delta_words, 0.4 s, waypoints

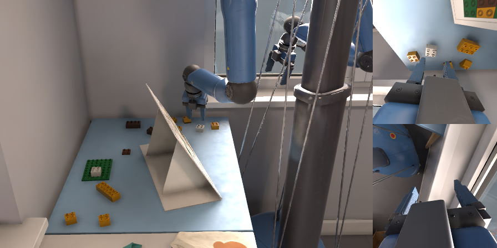R 370 606 1580, -17 97 17, -45 -24 86, 94. L 36 756 1507, 7 95 31, -96 -2 28, 48. Base. Camera 1570, 0 47 88, 100 1 0

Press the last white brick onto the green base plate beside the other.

R right 0 L right 13 down 10 away 1 tipaway 3 ccw 1 tipright 2 B500500500
